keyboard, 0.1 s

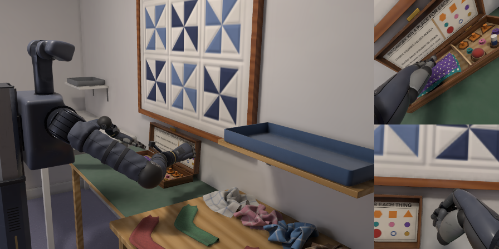R 13 530 1649, 31 50 81, 74 -66 12, 0, tips 21 44 81, 18 48 125, 6 44 74, -10 40 66, -22 39 60. L -313 608 1857, 8 100 2, -84 7 -53, 28, tips 55 -104 75, 27 -140 101, 5 -154 102, -18 -145 98, -40 -123 85. Base. Camera 705, 0 23 97, 100 -1 0

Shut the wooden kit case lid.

L> a8 r3 w13 e1 l2 x1
